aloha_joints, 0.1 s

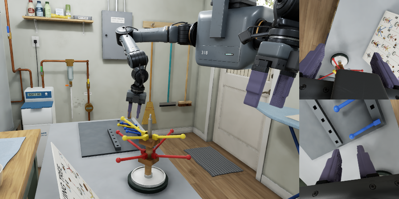R joints 88 49 -114 121 -74 -20 111, 377 -264 192, 7 -12 -99, -76 64 -13, 32. L joints 135 55 -137 94 -72 24 -155, 522 413 434, 12 -10 -99, 98 -15 14, 94. Torso joints 781. Base. Camera 1037 610 550, -64 -73 -24, -76 65 4
[2.362, 0.966, -2.387, 1.633, -1.251, 0.427, -2.705, 1.00, 1.539, 0.854, -1.988, 2.105, -1.289, -0.345, 1.943, 0.34, 0.781, 0.000, 0.000, 0.000]

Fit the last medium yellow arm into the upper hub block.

[2.363, 0.965, -2.387, 1.633, -1.252, 0.427, -2.705, 1.00, 1.505, 0.946, -2.024, 2.120, -1.289, -0.377, 2.204, 0.34, 0.780, 0.000, 0.000, 0.000]
